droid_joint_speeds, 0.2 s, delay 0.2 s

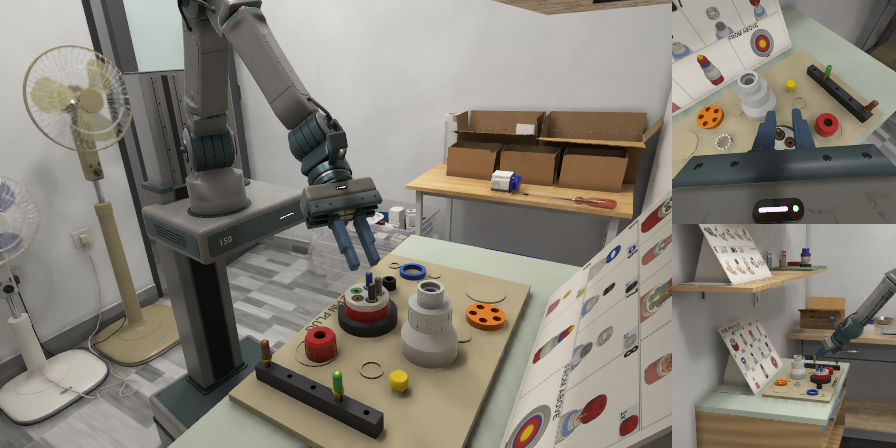R joints 23 28 16 115 -125 24 -48, 658 -151 130, 69 -35 -63, -45 -90 1, 20. Torso joints 535. Camera 980 -553 394, -63 68 -38, 75 66 -6

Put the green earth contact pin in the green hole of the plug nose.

[0.27, 0.44, 0.13, -0.81, 1.60, 0.22, -1.47, 0.78, 0.002]
